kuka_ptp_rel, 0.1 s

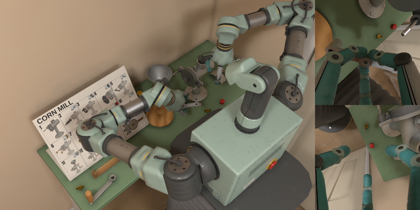R joints 118 61 -109 134 -108 102 -90, 348 -272 239, 0 1 -100, 62 -78 -1, 68, tips 0 -42 146, 37 21 146, -36 21 147. L joints 73 19 -89 117 -133 65 -3, 383 -123 122, 3 -62 -78, 8 -78 62, 14, tips 0 11 144, 12 -2 144, -14 -16 146. Torso joints 383. Base. Camera -216 516 1227, 48 -39 -79, -63 -77 0

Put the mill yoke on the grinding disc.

R: GRIP(68.1)
L: PTP_REL {A1 -1.09, A2 1.37, A3 0.26, A4 -0.43, A5 1.33, A6 -4.44, A7 -4.79}
L: GRIP(16.9)
L: SET_index({index_x -0.5, index_y -1.0, index_z 0.0})
L: SET_middle({middle_x -1.0, middle_y 0.6, middle_z 0.0})
